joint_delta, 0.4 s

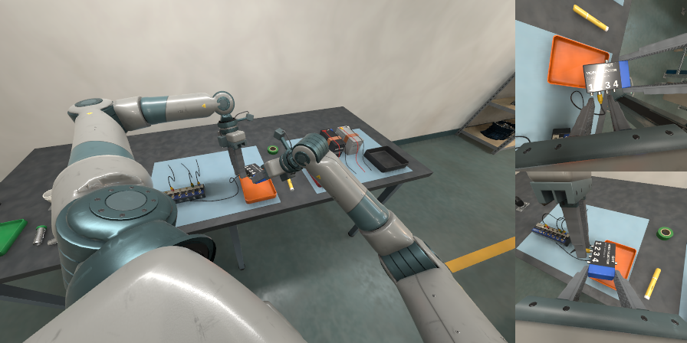R joints 58 -11 -66 96 -124 83 19, 455 333 154, 1 59 -81, 95 -26 -17, 60. L joints 61 83 -63 117 -73 85 21, 417 413 149, -13 -35 -93, -18 -91 37, 32. Torso joints 759. Camera 116 58 633, 52 46 -72, 66 -75 0

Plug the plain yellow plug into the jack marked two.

R500500500501499499500490 L519503516487520533494500
